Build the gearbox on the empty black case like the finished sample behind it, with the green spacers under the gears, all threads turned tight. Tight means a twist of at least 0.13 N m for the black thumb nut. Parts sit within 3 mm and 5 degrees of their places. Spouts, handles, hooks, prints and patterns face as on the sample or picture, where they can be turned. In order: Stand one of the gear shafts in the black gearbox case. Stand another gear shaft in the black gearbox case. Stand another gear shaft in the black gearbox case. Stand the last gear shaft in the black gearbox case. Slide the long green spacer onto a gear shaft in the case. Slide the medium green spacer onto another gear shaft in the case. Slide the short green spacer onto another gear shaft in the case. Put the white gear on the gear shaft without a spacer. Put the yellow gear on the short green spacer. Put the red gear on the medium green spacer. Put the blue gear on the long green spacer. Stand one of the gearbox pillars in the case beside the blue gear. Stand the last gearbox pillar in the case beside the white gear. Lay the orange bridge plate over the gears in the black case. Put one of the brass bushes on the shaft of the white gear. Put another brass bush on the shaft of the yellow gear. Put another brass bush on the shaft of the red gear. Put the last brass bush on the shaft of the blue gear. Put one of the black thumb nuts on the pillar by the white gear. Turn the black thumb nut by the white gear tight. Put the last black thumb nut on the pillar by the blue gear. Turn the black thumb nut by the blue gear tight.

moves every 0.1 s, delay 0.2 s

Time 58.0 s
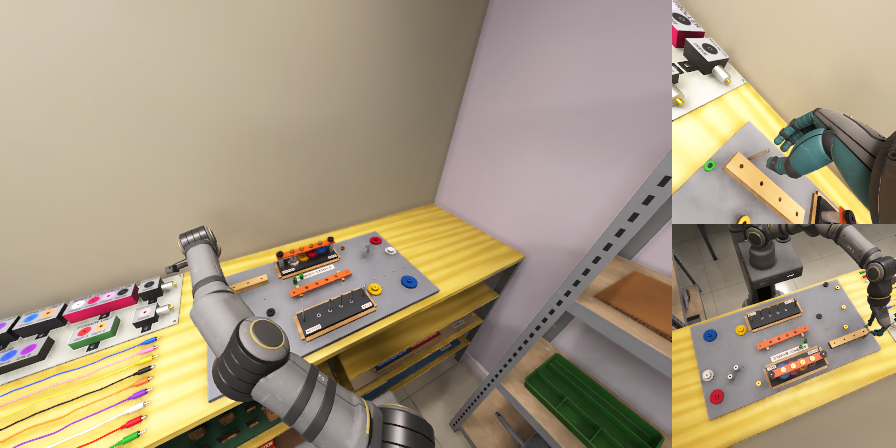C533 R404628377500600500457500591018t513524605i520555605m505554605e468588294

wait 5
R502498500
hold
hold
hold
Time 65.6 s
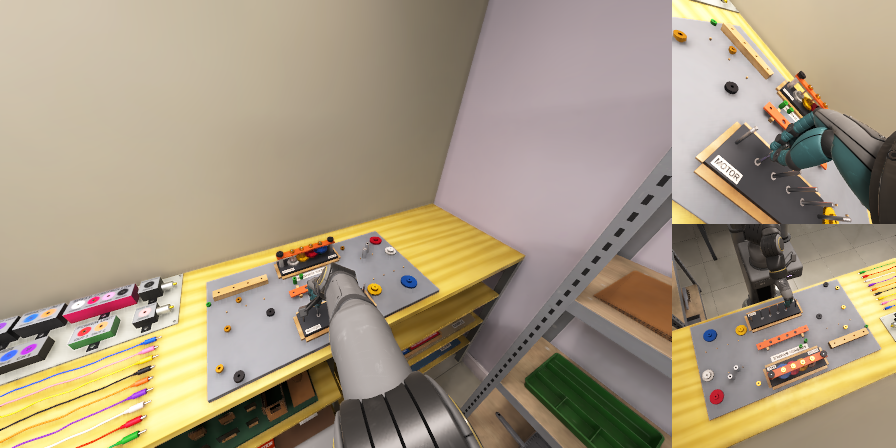C533 R486633352500600500457500590000t513534604i520544605m505544605e511553259

R502501495
R505501496t500502500
R507501499
R508501502
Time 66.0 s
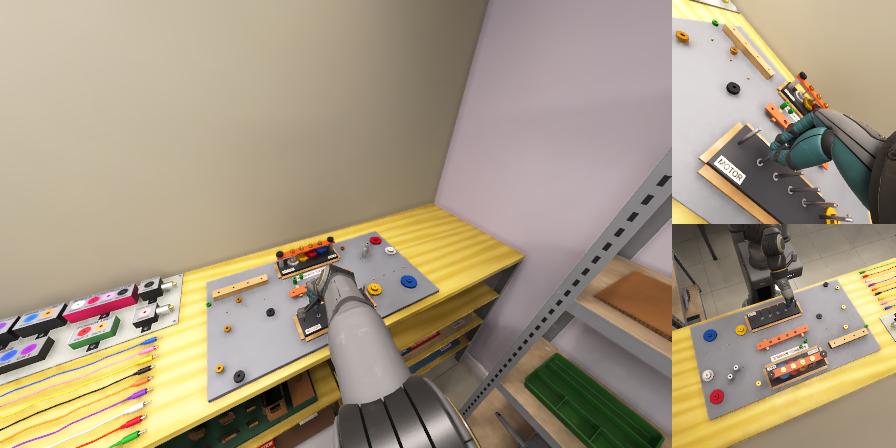C533 R486634350500600500457500590000t513534604i520544605m505544605e511553258

R506501506t500502499
R503501508m500499499
R498501508i499498499
R495501506m500499500
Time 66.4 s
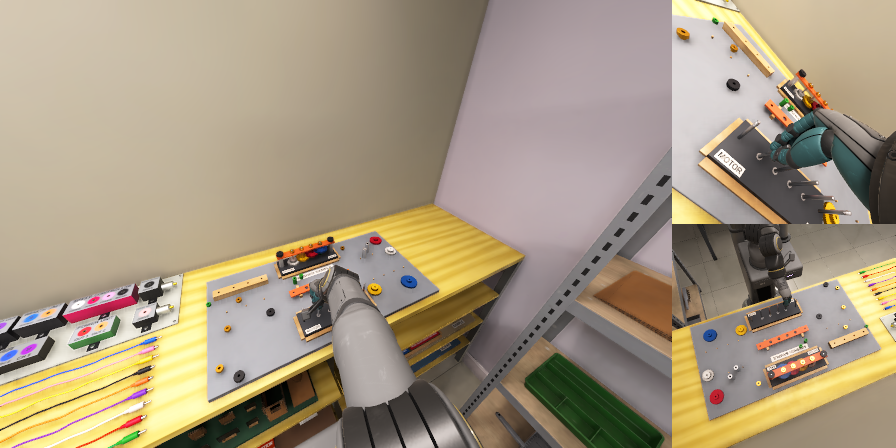C533 R488634351500600500457500590000t513535604i520544605m505544605e511553259

R493501502
R493501499i500499500
R498501497
R502501497
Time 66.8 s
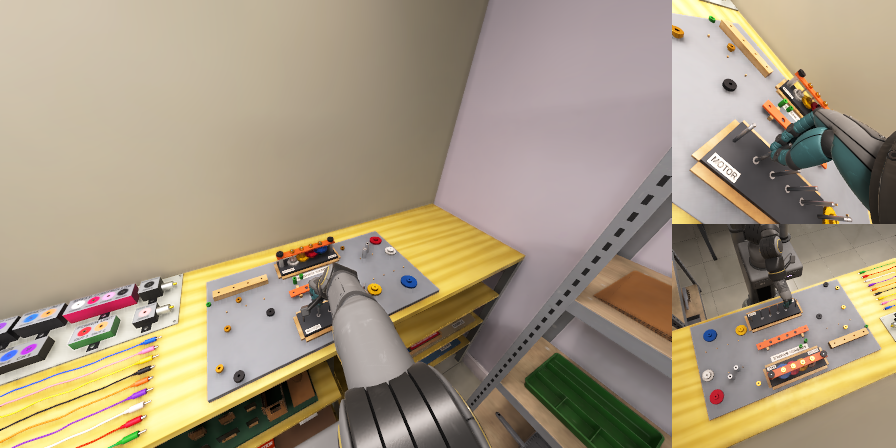C533 R486634352500600500457500590000t513535604i520543605m505543605e511553260

R504500498t500502500
hold
hold
hold
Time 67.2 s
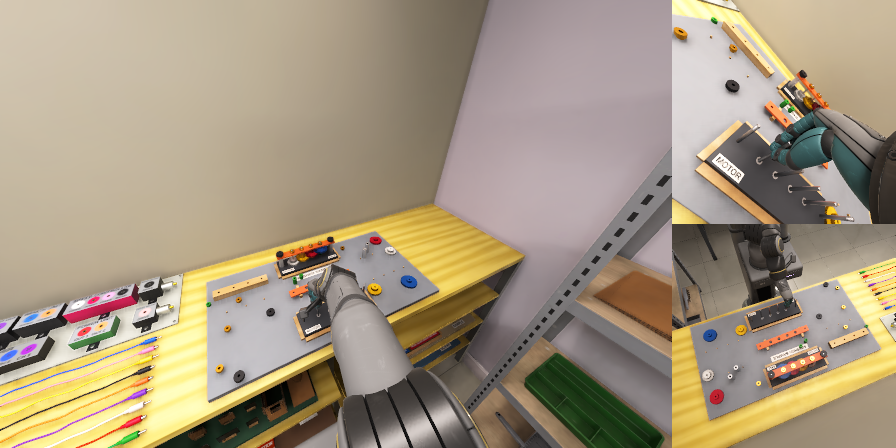C533 R487634351500600500457500590000t513536604i520543605m505543605e511553259

Rm500499500
hold
Rt501499500i500499500m500501500
Ri500499500
Ri500500499
hold
Ri500501500
Ri500500501
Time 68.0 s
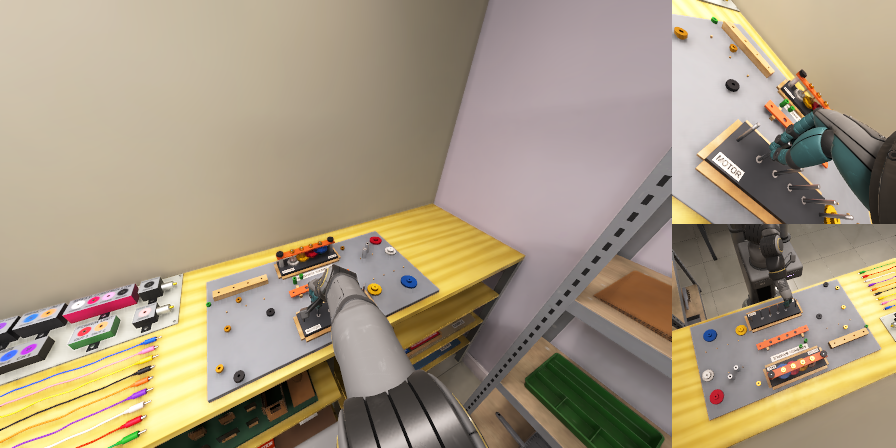C533 R487634351500600500457500590000t514535604i520542605m505543605e511553259

R500500501m500501500
Ri500499500
hold
hold
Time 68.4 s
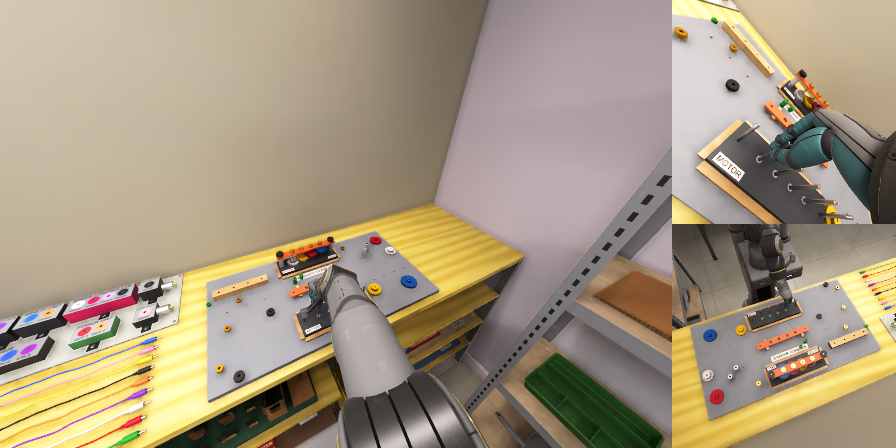C533 R487634351500600500457500590000t514535604i521544606m505544605e511553259

Rt499491500m502511500
Rt499492500m503510499
Rm504510498
Rm501505500
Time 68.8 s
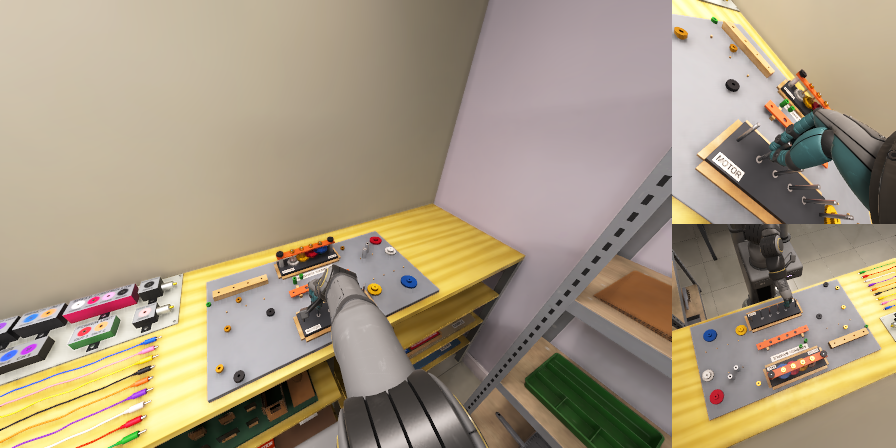C533 R487634351500600500457500590007t513528604i521543606m507552604e511553259

Rm499500502
Rm498497502
hold
R500499501t500499500i500507500m498499500
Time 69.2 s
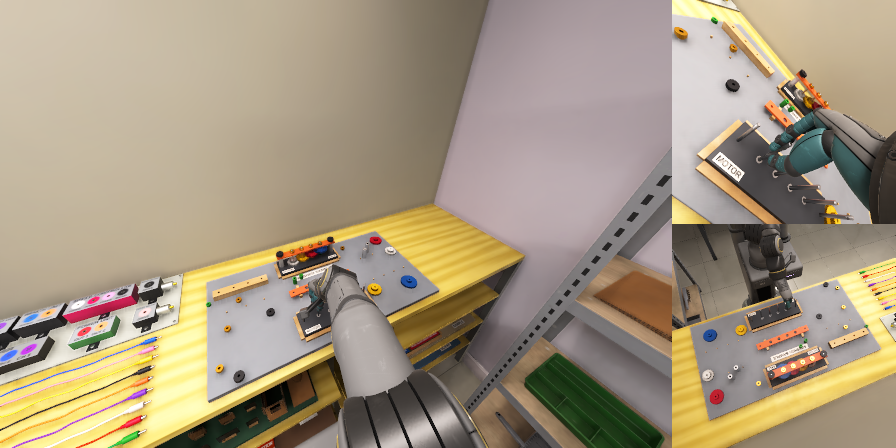C533 R487634351500600500457500590009t513527604i521543606m507554605e511553259

R500492501t500494500i500512500m499506500
R500483501t500488500i501519500m499511500
R501476501t500487500i500519500m500513500
R501474500t500490500i499513500
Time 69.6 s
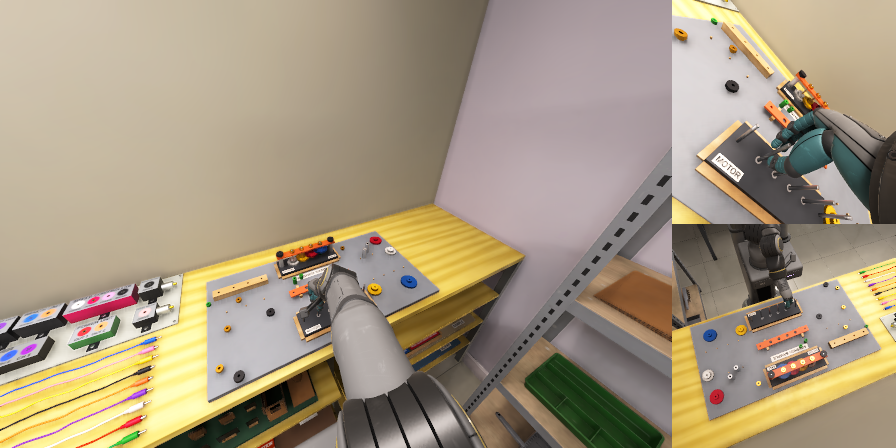C533 R487631351500600500457500590026t513520605i521557606m506560605e511553258

R504480498
R507487495
R512494493
R514498492
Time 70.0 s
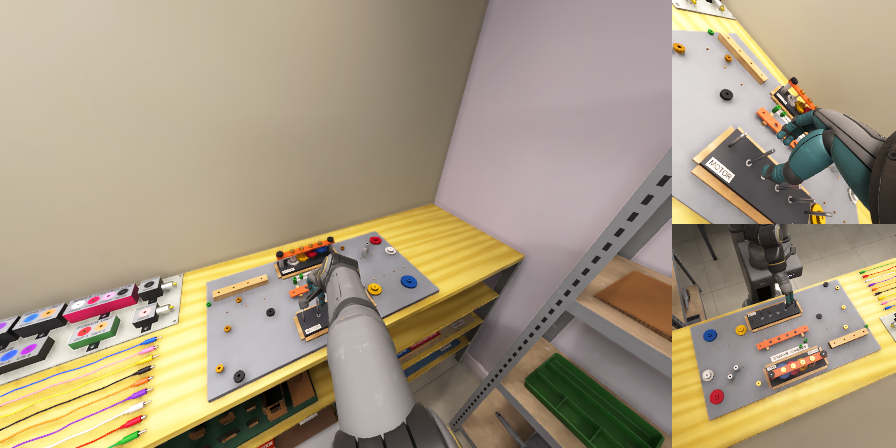C533 R488625350500600500457500590042t513512604i520566606m506566605e509555254

R511500494
hold
hold
hold
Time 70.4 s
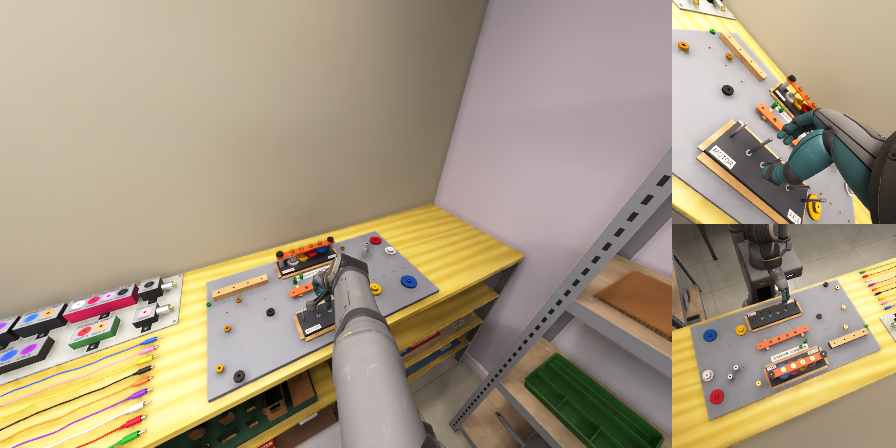C533 R491624348500600500457500590042t513512604i520566606m506566605e509556251

R499503499
R498506497e497501498
R498509497e498501499
R500510498e499500500
R502511498
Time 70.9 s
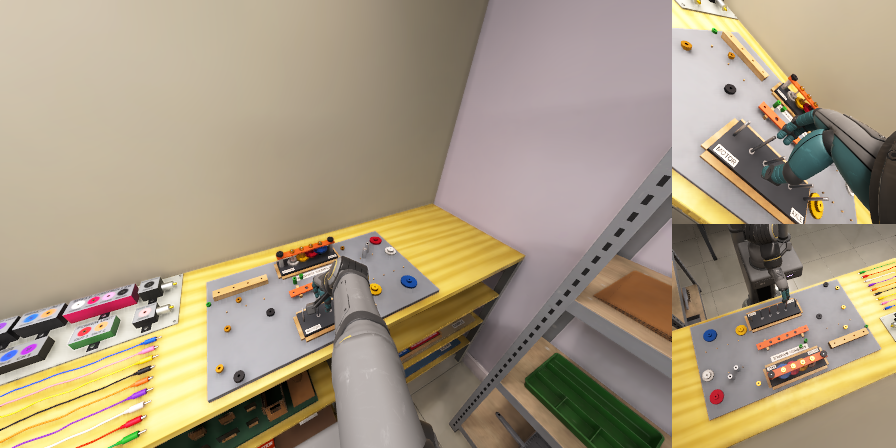C533 R491626347500600500457500590042t513512604i520566606m506566605e509556250

R503514496
R502517496
R502520497
R501517499
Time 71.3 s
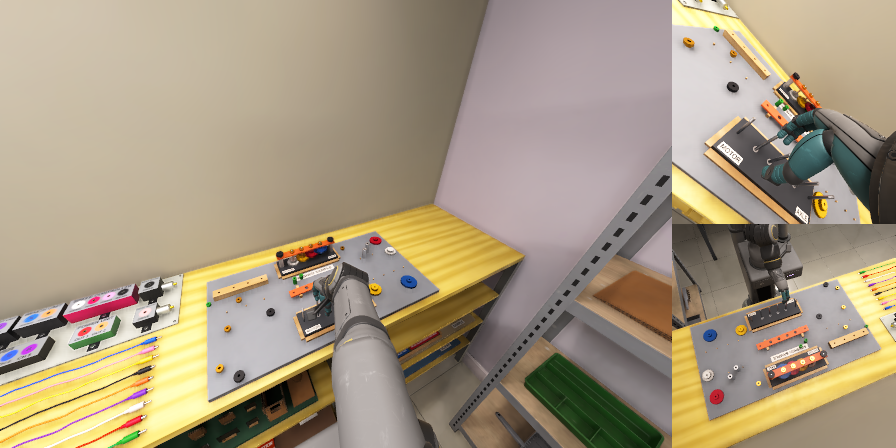C533 R491629346499600501458498591042t513512604i520567605m506566605e509556250

hold
hold
hold
R501504501t500506500i500496501m500495500
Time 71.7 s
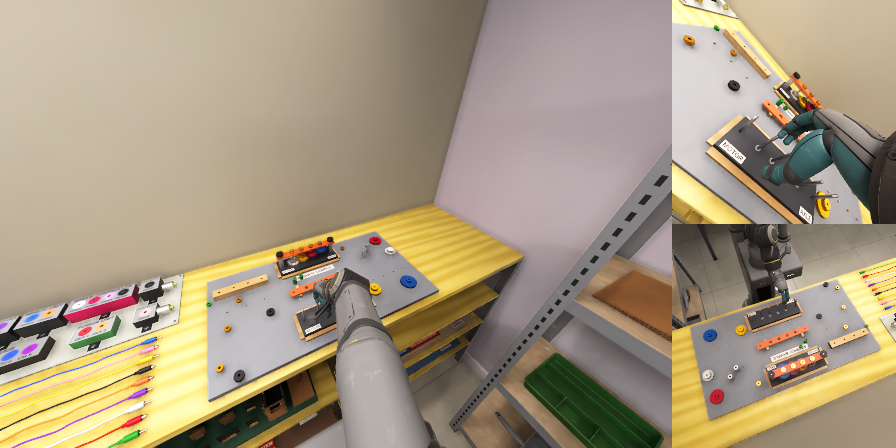C533 R491630346498600503458496590042t513512604i520566605m506566605e510556250

R501496502
R500490503497499498500m500495500
R499486503498498498500t500505500i500495500m500495500
R496487505499497499500t500502500i500497500m500498500
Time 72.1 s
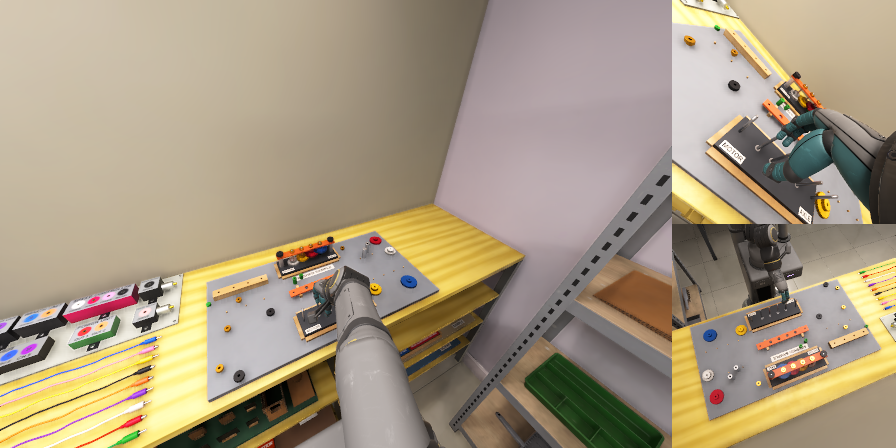C533 R491629346499600501457499590033t513517605i520563606m506562605e510556250

R494493509499495499500t501510498i500494499m499495498
R489498517499492500500t500501500i500498500m500498500
R484501524500488500500t500507498i500496499m500496499
R477502534500483500500t501516495i499491498m500491497
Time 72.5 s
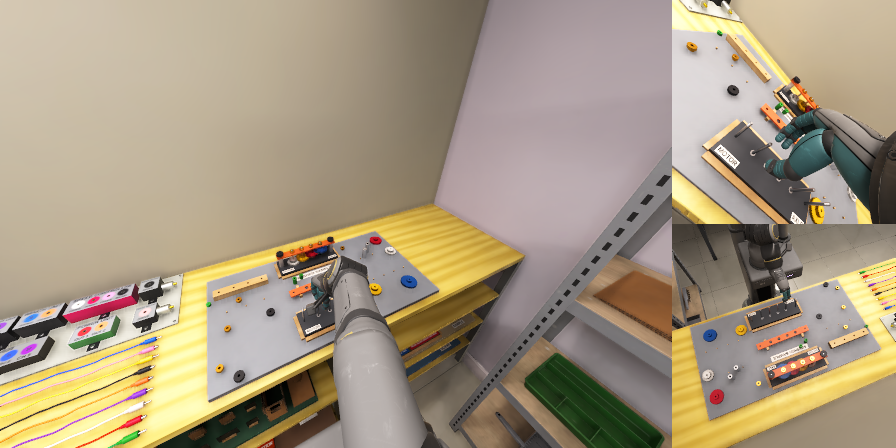C533 R489625349500600500452500588022t513523604i520558605m505557604e510555253

R473503542500479500500t499498500i500499500m500501500
R469508547500477501500t499494502i500502501
R468513548500477501500
R467518548501476501500m500502501
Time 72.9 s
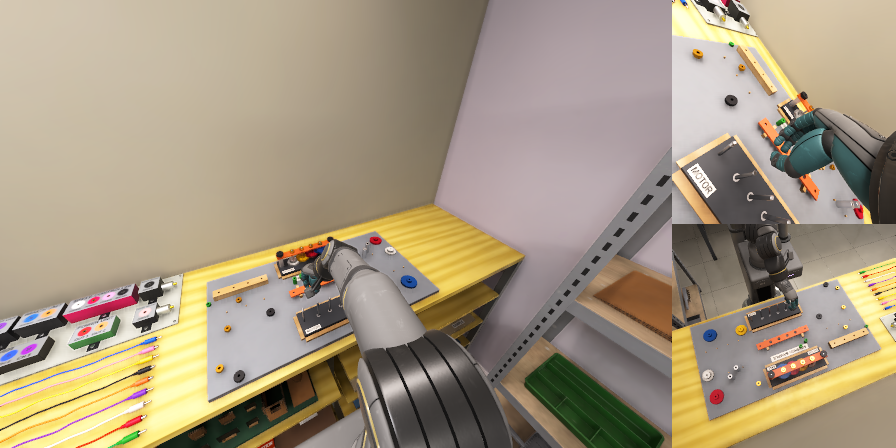C533 R481627361501600499434501575017t513526603i520555605m505555604e518551274

R467520548501477500500
R470520544501478500500
R474519538500481500500
R481516528501486501500
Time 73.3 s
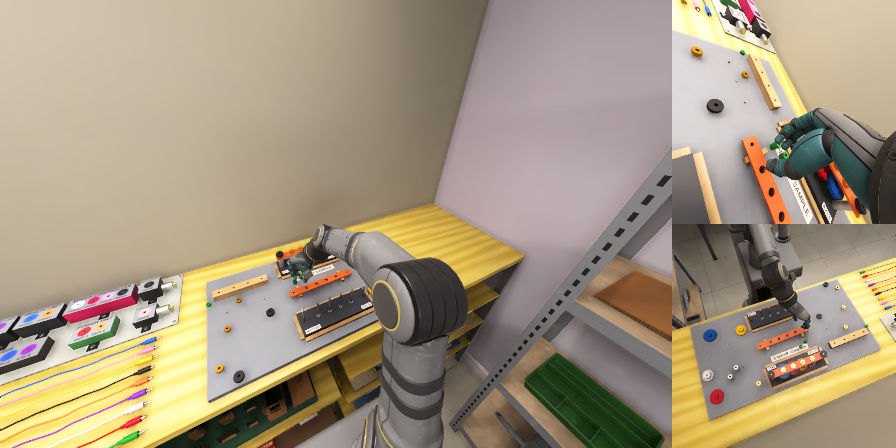C533 R470633378501600499416501554023t512522605i520557605m505558605e524557300

R487513519501491501500e502520529
R494508510
R498503505500498500500
hold
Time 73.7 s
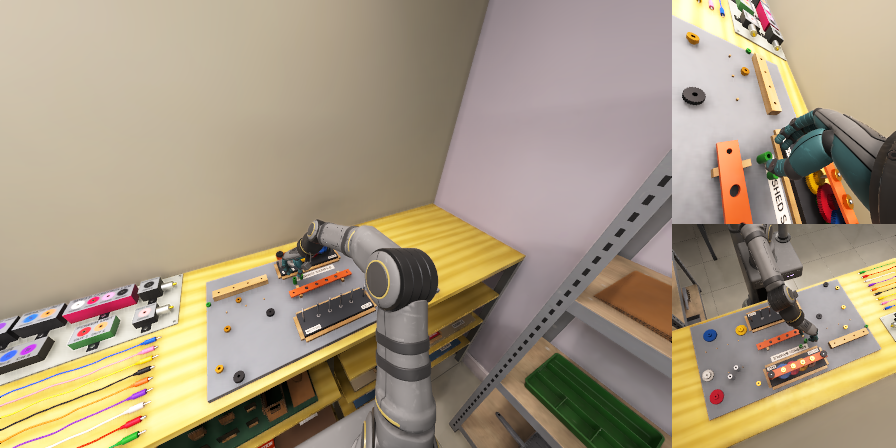C533 R464638385500600500409500542023t512522605i520557605m505558605e524565312

hold
R500500500
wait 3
R500500499
hold
hold
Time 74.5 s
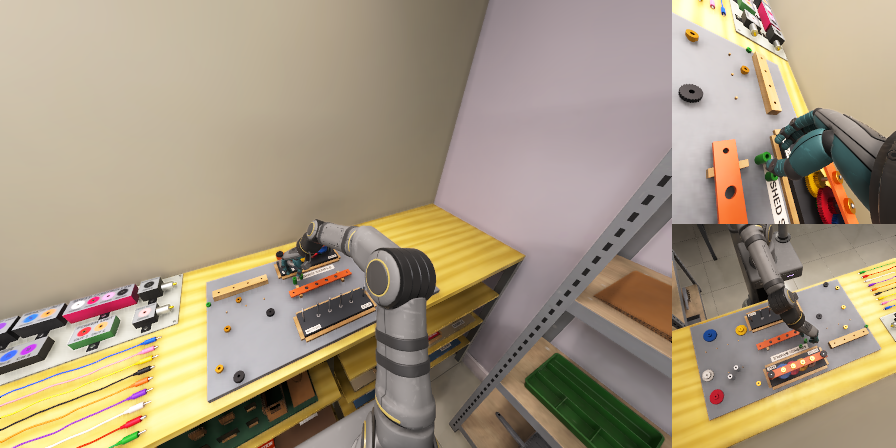C533 R464638386500600500409500541023t512522605i520557605m505558605e524566313

hold
R501507501
R501515502
R501520502
R500520501
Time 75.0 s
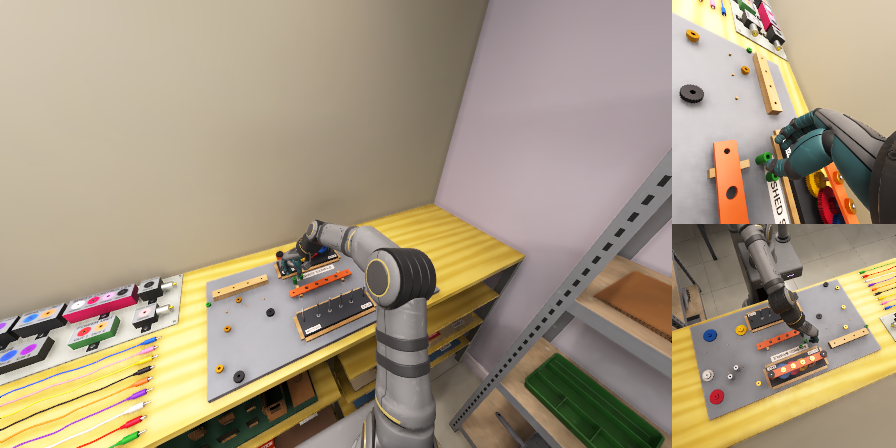C533 R464640386500600500409500541023t512522605i520557605m505558605e524566313

R500513500
R500507500
hold
hold
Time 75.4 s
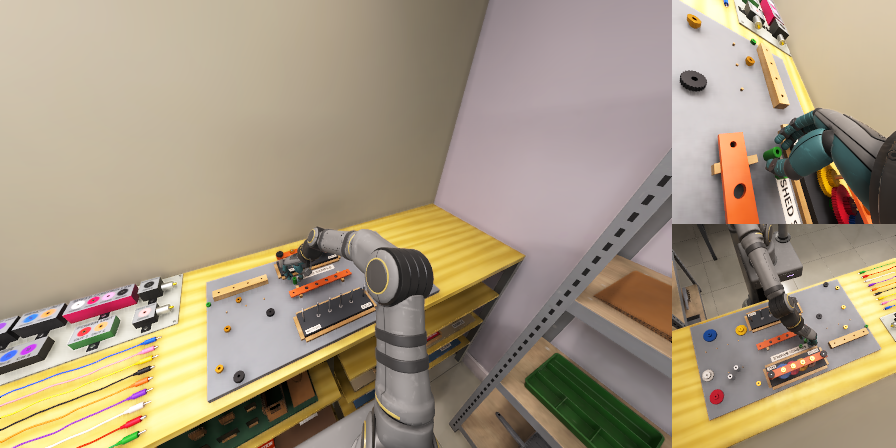C533 R464645386500600500409500541023t512522605i520557605m505558605e525568315

hold
Rt500506500i500495500m500495500
hold
Rt500506500i500494500m500495500
Rt500505500i500494500m500495500
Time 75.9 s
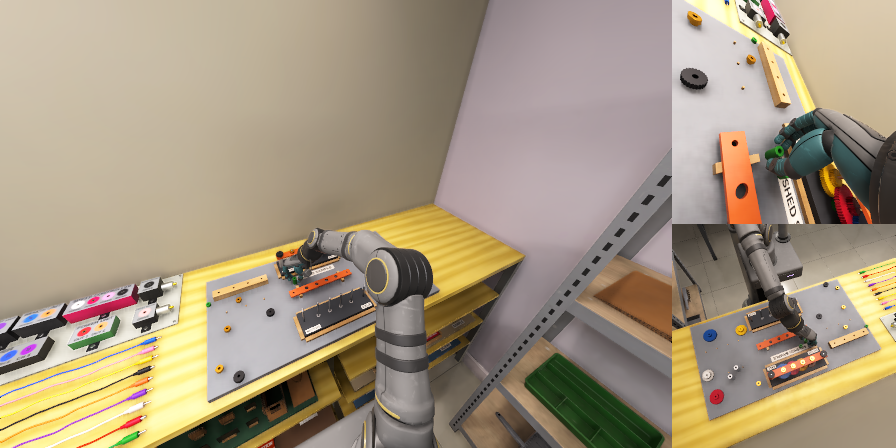C533 R464645386500600500409500541016t512525605i520554606m505554605e525568315

Rt500505500i500494500m500495500
Rt500505500i500494500m500495500
Rt501503499i500498499m500499499
Rt501507497i499497498m500498498
